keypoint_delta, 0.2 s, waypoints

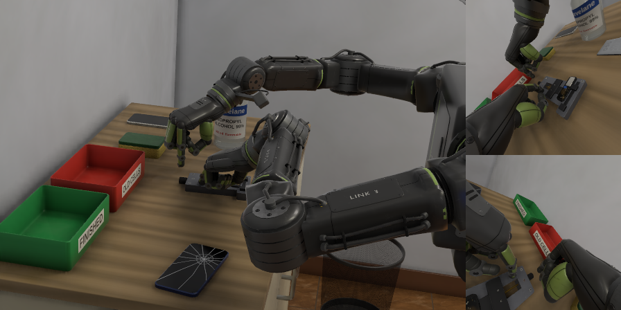R -67 566 1375, -21 97 -13, -83 -25 -49, 0, tips 21 44 80, 18 48 125, 6 43 74, -10 40 66, -22 39 59. L 22 606 1296, -11 99 11, 81 15 -57, 0, tips 33 -78 95, 29 -112 120, 5 -41 64, -10 -37 58, -22 -37 54. Camera 617, 2 37 93, 100 -7 0

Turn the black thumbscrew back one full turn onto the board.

R499516487502501500502501501t500500500i500500500m501500500r500500500l500500500 L495520501515500484514504483t500499500i493534506m500500500r500500500l500500501
